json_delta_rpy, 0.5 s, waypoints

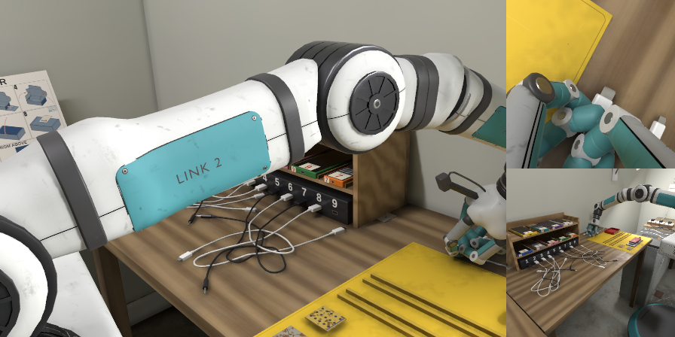R 769 109 -1, -10 45 -89, 96 -19 -21, 13, tips 0 -12 133, -21 7 91, 10 16 132, 13 1 116, 11 -10 115. Base. Camera 103 -381 459, 45 83 -34, 86 -50 -7

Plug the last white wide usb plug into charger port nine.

{"arm": {"position": {"x": 0.7, "y": 0.0, "z": 18.6}, "grip": 0.00, "thumb": {"thumb_x": 0.0, "thumb_y": 6.6, "thumb_z": -5.1}, "index": {"index_x": 1.0, "index_y": -0.3, "index_z": 2.0}, "middle": {"middle_x": -3.0, "middle_y": -6.6, "middle_z": -4.3}, "ring": {"ring_x": -0.7, "ring_y": -5.6, "ring_z": -5.2}, "little": {"little_x": 2.4, "little_y": 5.2, "little_z": -4.9}}, "base": {"forward": 0.0, "left": 0.1, "turn_left": 0.0}}
